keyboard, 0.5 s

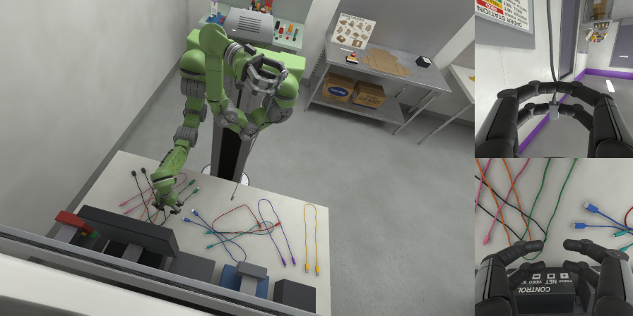R -184 994 392, -1 100 -5, 97 0 -24, 26, tips 18 -21 131, 18 21 131, -18 21 131, -18 -21 131. L 161 343 485, 74 7 -66, 67 0 75, 0, tips 19 7 130, 18 -4 129, -18 -13 130, -18 14 130. Base. Camera 1124, 11 81 58, 99 -14 0

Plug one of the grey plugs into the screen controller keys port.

R> e2 x1 L> a3
